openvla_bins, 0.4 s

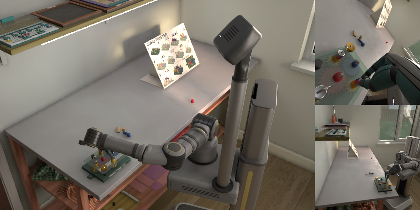R -202 215 1494, 5 80 60, 45 -55 70, 0, tips 12 32 104, 14 46 105, 6 37 57. Base. Camera 1110, 0 -82 -57

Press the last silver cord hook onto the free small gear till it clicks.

128 121 124 128 128 128 28 129 119 128 127 136 128 128 128 130 128 128 128
